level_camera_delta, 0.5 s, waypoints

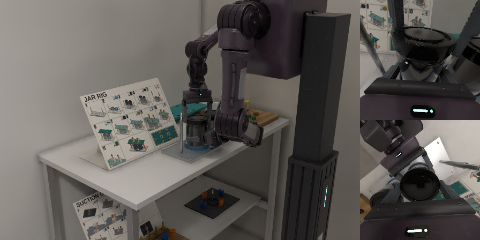R 72 540 1559, 2 100 -5, -93 0 -36, 98. L 72 618 1560, -72 30 62, 65 0 76, 93. Base. Camera 653, 0 33 94, 100 0 0

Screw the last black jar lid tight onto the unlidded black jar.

R500502500506499502487 L499501500499500500487 B500500500
